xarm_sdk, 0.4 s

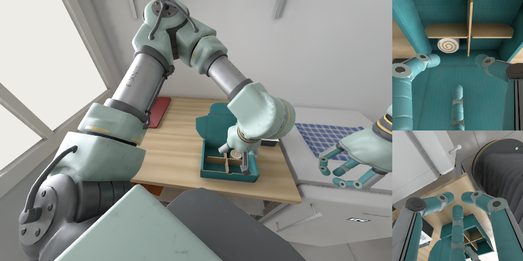R 444 -150 1005, -1 -1 -100, -86 50 0, 14, tips 0 -15 146, 13 8 147, -13 8 147. L 414 110 968, 39 22 -89, -81 54 -23, 60, tips 0 38 147, 33 -19 147, -33 -19 147. Base. Head 36 44. Camera 93 47 1332, 58 43 -70, 59 -81 0
right.set_servo_cartesian([444.2, -150.0, 1005.3, -179.9, -0.8, -120.2])
right.set_gripper_position(84)
right.move_thumb(0.0, -15.0, 146.4)
right.move_index(13.1, 7.8, 146.5)
right.move_middle(-12.7, 7.6, 146.5)
left.set_servo_cartesian([413.8, 109.9, 968.0, -165.8, 22.8, -118.2])
left.set_gripper_position(361)
left.move_thumb(0.0, 38.3, 146.9)
left.move_index(33.4, -19.0, 146.9)
left.move_middle(-32.8, -18.9, 146.6)
base.move(0.0, 0.0, 0.0)
head.move(36.2, 44.0)

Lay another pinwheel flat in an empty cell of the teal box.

right.set_servo_cartesian([443.9, -149.4, 1005.7, -179.8, -0.9, -120.2])
right.set_gripper_position(87)
right.move_thumb(0.0, -15.1, 146.4)
right.move_index(13.3, 8.0, 146.5)
right.move_middle(-12.6, 7.6, 146.5)
left.set_servo_cartesian([360.6, 202.2, 1033.3, -166.8, 20.8, -117.1])
left.set_gripper_position(365)
left.move_thumb(0.0, 37.7, 146.9)
left.move_index(33.1, -19.0, 146.9)
left.move_middle(-32.9, -18.8, 146.7)
base.move(0.0, -0.1, 0.0)
head.move(36.2, 44.1)
